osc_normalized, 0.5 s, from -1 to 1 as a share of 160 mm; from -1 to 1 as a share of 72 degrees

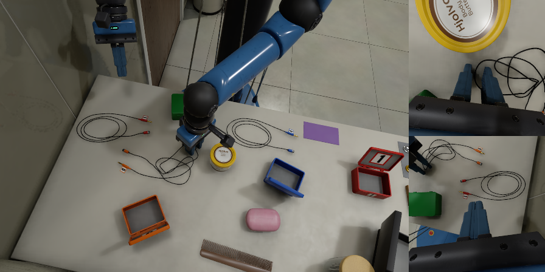R 415 -218 145, 50 26 -83, 51 -86 3, 0. L 487 15 13, 3 -1 -100, 92 -40 3, 20. Base. Camera 805 103 714, -46 -9 -89, -34 94 8

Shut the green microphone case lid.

[0.000, 0.000, 0.000, 0.000, 0.000, 0.000, 0.90, 0.000, 0.000, 0.000, 0.000, 0.000, 0.000, 0.68, 0.000, 0.000, 0.000]
